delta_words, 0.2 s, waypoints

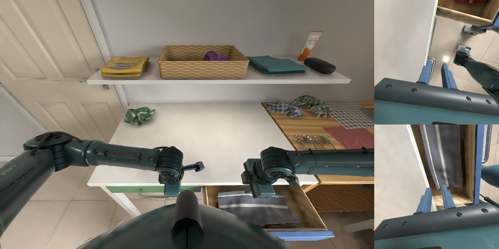R 225 509 205, 0 99 11, 1 11 -99, 24. L -44 510 207, 0 99 11, 2 11 -99, 24. Base. Head 0 43. Camera 1404, 0 68 73, 100 0 0

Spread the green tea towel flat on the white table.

R down 1 L right 0 B507518500 E501499
